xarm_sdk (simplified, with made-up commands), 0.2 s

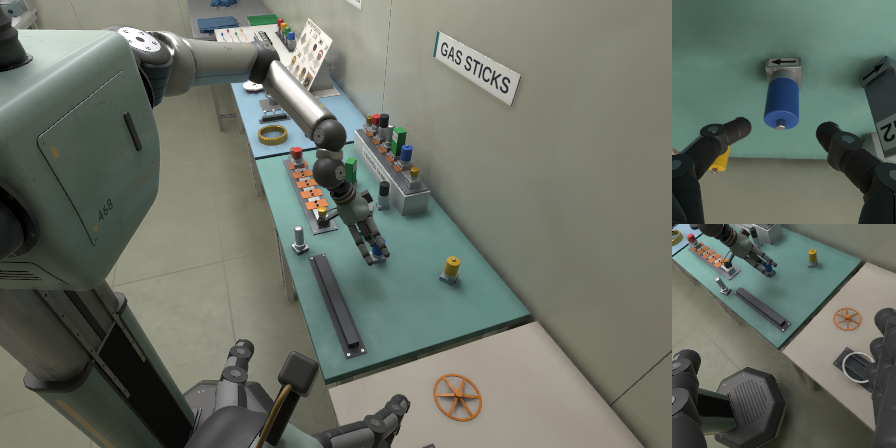R 422 -274 462, 25 77 -58, 91 -39 -13, 126, tips 0 -75 145, 23 74 147, 0 74 147, -23 74 147. L 513 319 102, 45 8 -89, -21 98 -2, 49, tips 0 34 145, 23 -102 129, 0 -33 146, -23 -102 129. Base. Camera 450 -425 798, -3 75 -67, 100 4 0
right.set_servo_cartesian([421.8, -273.7, 462.2, -167.7, -53.6, 56.9])
right.set_gripper_position(850)
right.move_thumb(0.0, -75.3, 145.1)
right.move_index(23.0, 73.6, 146.7)
right.move_middle(0.0, 73.6, 146.7)
right.move_ring(-23.0, 73.6, 146.7)
left.set_servo_cartesian([512.9, 318.9, 102.3, -178.9, 27.3, -167.5])
left.set_gripper_position(333)
left.move_thumb(0.0, 34.3, 145.2)
left.move_index(23.0, -102.2, 129.1)
left.move_middle(0.0, -32.8, 146.4)
left.move_ring(-23.0, -102.4, 129.2)
base.move(0.0, 0.0, 0.0)

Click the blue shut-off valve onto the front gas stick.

right.set_servo_cartesian([422.3, -273.6, 462.1, -167.8, -53.5, 57.0])
left.set_servo_cartesian([528.1, 320.5, 79.5, -178.5, 27.5, -167.4])
left.set_gripper_position(331)
left.move_thumb(0.0, 34.2, 145.3)
left.move_index(23.0, -102.9, 128.6)
left.move_middle(0.0, -32.9, 146.4)
left.move_ring(-23.0, -102.9, 129.6)
